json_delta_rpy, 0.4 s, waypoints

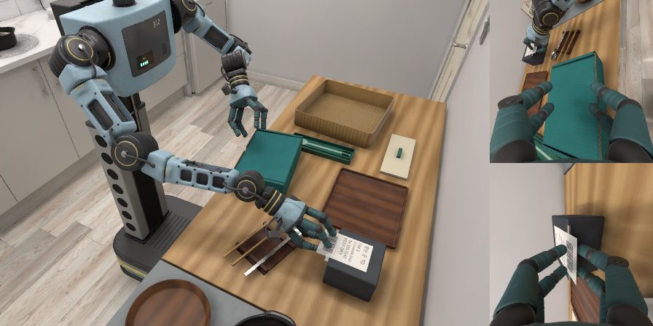R 771 -260 79, 91 -3 -41, -41 2 -91, 13, tips 18 -14 131, 19 15 131, -19 16 131, -19 -14 131. L 460 -12 154, 52 -58 -63, -81 -11 -57, 53, tips 19 35 131, 19 -35 131, -19 -35 131, -19 35 131. Base. Camera 810 -779 730, -33 69 -65, 90 43 0

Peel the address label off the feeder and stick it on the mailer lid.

{"right": {"position": {"x": 0.0, "y": 0.2, "z": 0.1}, "grip": 0.00, "thumb": {"thumb_x": 0.0, "thumb_y": 9.4, "thumb_z": 0.1}, "index": {"index_x": 0.0, "index_y": -7.9, "index_z": 0.0}, "middle": {"middle_x": 0.0, "middle_y": -7.9, "middle_z": 0.0}, "ring": {"ring_x": 0.0, "ring_y": 9.5, "ring_z": 0.1}}, "left": {"position": {"x": -0.1, "y": -0.1, "z": 0.0}, "thumb": {"thumb_x": 0.0, "thumb_y": -0.2, "thumb_z": -0.1}, "index": {"index_x": 0.0, "index_y": 0.0, "index_z": -0.1}, "middle": {"middle_x": 0.0, "middle_y": 0.7, "middle_z": 0.2}, "ring": {"ring_x": 0.0, "ring_y": -0.4, "ring_z": -0.2}}, "base": {"forward": 0.1, "left": 0.0, "turn_left": 0.0}}
